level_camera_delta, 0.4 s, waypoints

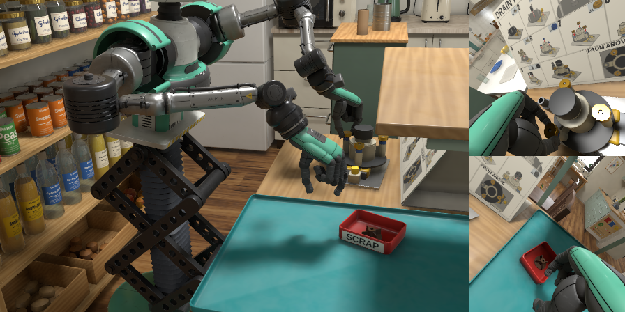R 160 455 878, 0 100 -1, 96 -1 -29, 24, tips 15 19 125, 15 75 125, 6 43 74, -10 40 66, -21 39 59. L 281 465 1220, 0 100 -1, -94 0 -35, 9, tips 18 -29 124, 15 -61 125, 6 -44 69, -10 -40 61, -21 -40 55. Base. Camera 558, -2 39 92, 100 5 0

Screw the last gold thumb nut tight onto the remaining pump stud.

R500500500t500500500i500500500m500500500r500500500l500500500 L500499500500533500491t497479493i504520492m500500495r500499496l500499497 B500500500
